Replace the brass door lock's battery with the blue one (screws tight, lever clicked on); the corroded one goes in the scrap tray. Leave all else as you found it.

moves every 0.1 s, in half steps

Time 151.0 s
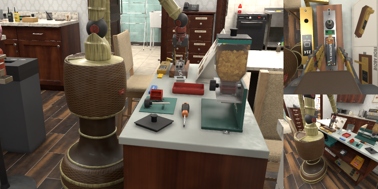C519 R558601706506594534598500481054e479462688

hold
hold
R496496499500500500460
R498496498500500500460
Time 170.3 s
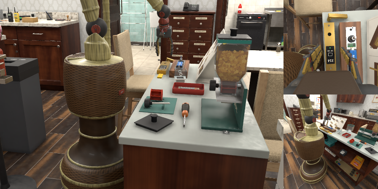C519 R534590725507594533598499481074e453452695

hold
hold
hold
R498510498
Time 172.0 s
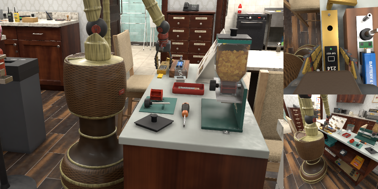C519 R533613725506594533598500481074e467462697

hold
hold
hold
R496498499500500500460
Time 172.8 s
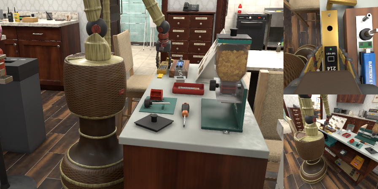C519 R533613725506594533598500481057e467462697

hold
hold
R498498500
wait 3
R498484500
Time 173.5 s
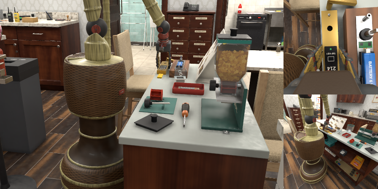C519 R533613725506594533598501481057e468462697

R498468500
R498442500
R498424498
R498418498
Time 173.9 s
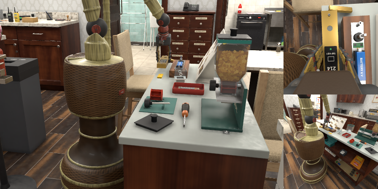C519 R533600725506594533598500481057e461457696

R502422498502500500500
R513432490
R528440482
R549456474
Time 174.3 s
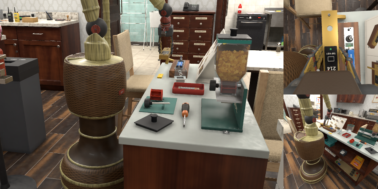C519 R538587723506594534598500481057e454452695

R564470466
R573478459
R573482459500500498500
R562492464
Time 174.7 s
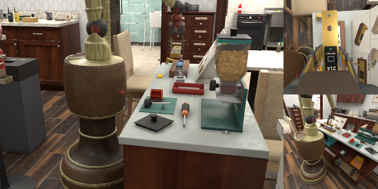C519 R554583714505594534598501482057e464454693

R545504472
R522516485
R505522495
R498524498
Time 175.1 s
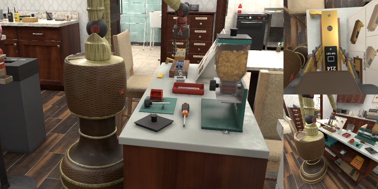C519 R559588712506594534598500482057e471457691

R496524499
R498526498
R498530500
R496528500
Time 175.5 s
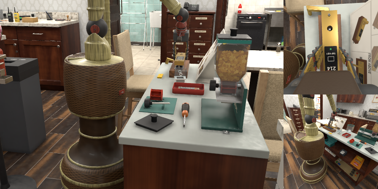C519 R559596712506594534598501482057e475460691

R496522499
R496508499
hold
hold
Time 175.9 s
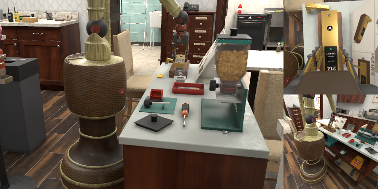C519 R559598712506594534598500482057e476461691

R498496498
hold
hold
R498496500
R496498500
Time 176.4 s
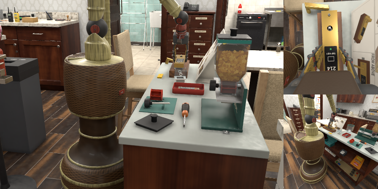C519 R559598712506594534598500482057e477461691

hold
R498500498
R498500498
R498502498
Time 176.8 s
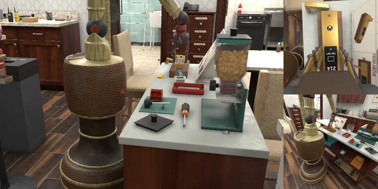C519 R559599712506594534598500482057e477462691

R498500498
hold
hold
hold
hold
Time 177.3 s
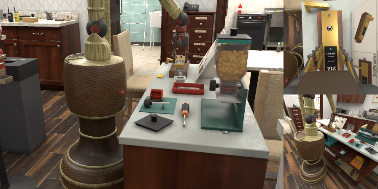C519 R559600712506594534598500481057e478462691

R498498500
R498502500
R498504500
R498504498
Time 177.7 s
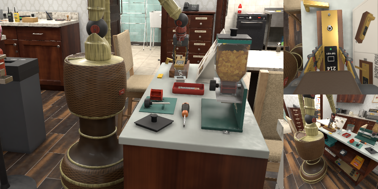C519 R559602712506594534598500482057e478463691

R498502498
R496502499
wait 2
R498496498
hold
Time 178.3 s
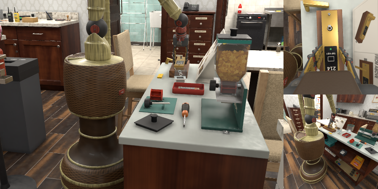C519 R559602712506594534598500482057e479463691

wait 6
R498496500500500500517
hold
hold
hold
hold
